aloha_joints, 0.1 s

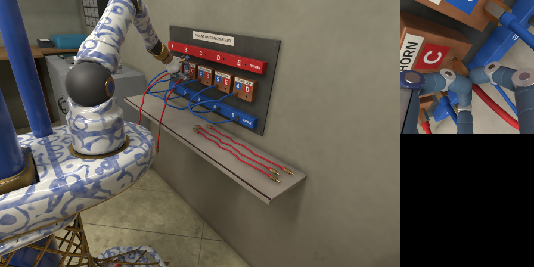R joints -46 49 0 78 -70 33 -83, 638 409 998, 76 4 -65, -65 -6 -76, 2, tips 0 -3 128, 11 4 137, -12 3 137. Torso joints 575. Base. Camera -85 -627 1314, 56 69 -46, 79 -61 4
[-0.804, 0.857, -0.006, 1.365, -1.224, 0.580, -1.452, 0.02, 0.000, -0.003, 0.128, 0.011, 0.004, 0.137, -0.012, 0.003, 0.137, 0.575, 0.000, 0.000, 0.000]

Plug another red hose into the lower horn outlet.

[-0.858, 0.858, -0.079, 1.396, -1.321, 0.558, -1.322, 0.00, 0.000, -0.002, 0.128, -0.006, -0.004, 0.124, 0.006, -0.004, 0.122, 0.576, 0.000, 0.000, 0.000]
